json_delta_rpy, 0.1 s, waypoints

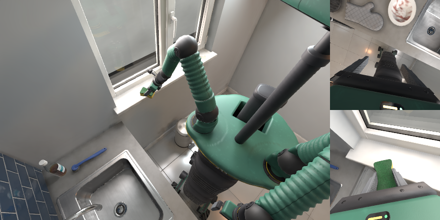R 5 -661 1155, 18 -51 -84, -94 -34 0, 48. L 368 102 1250, 0 0 -100, 0 -100 0, 110. Base. Camera 526 -91 2010, -45 -35 -82, -62 79 0

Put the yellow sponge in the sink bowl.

{"right": {"position": {"x": -0.3, "y": -0.8, "z": -0.4}, "rotation": {"roll": -0.1, "pitch": -0.1, "yaw": 0.3}, "grip": 0.42}, "left": {"position": {"x": -0.2, "y": -1.2, "z": 0.2}, "rotation": {"roll": 0.1, "pitch": -0.1, "yaw": 0.0}}, "base": {"forward": 2.0, "left": 8.1, "turn_left": 3.2}}
